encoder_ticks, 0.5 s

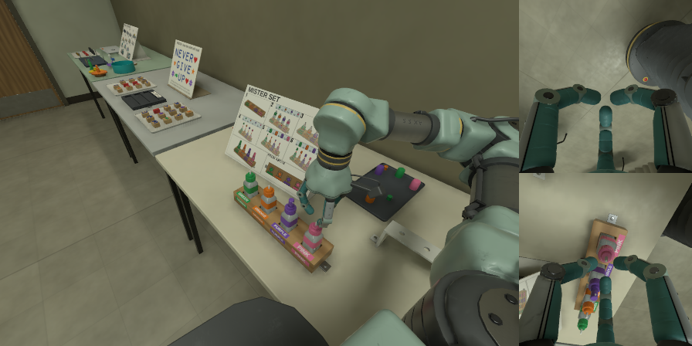R joints 89 76 -76 136 -124 124 112, 318 -341 166, -1 -1 -100, 7 100 -1, 26, tips 0 -21 146, 18 11 146, -18 11 147. L joints 94 59 -76 122 -126 130 -84, 398 287 206, 0 0 -100, -19 -98 0, 15, tips 0 16 132, 14 -8 132, -14 -8 132. Torso joints 286. Base. Camera 97 -45 571, 66 -40 -64, -52 -86 0
3056,2913,1186,3599,637,3456,3320,26,0,-21,146,18,11,146,-18,11,147,3122,2722,1178,3435,613,3530,1095,15,0,16,132,14,-8,132,-14,-8,132,286,0,0,2048

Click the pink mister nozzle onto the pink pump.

3039,2981,1176,3470,672,3402,3110,26,0,-20,146,18,10,147,-18,11,147,3122,2722,1178,3436,613,3531,1096,16,0,15,132,14,-7,133,-14,-8,133,286,0,0,2048
